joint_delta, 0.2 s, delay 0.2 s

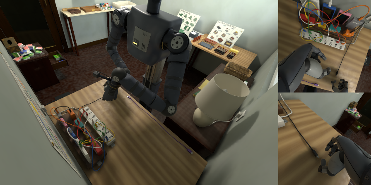R joints -5 31 -71 116 -31 -102 143, 256 -152 36, 28 13 -95, 41 -91 -1, 16, tips 17 25 107, 17 69 108, 6 44 75, -10 40 66, -22 39 60. L joints 33 26 -48 121 46 -97 117, 407 9 245, -24 -71 -66, -59 -44 68, 15, tips 15 -26 124, 15 -68 125, 6 -44 74, -10 -40 66, -22 -39 60. Torso joints 886. Base. Camera 708 497 856, -56 -42 -72, -69 71 12

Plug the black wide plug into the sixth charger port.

R481453549445491514503501t500500500i500499500m500500500r500500501l500500499 L500501500500500500499499t500499500i500500500m499500500r500500500l500500500 B500500500
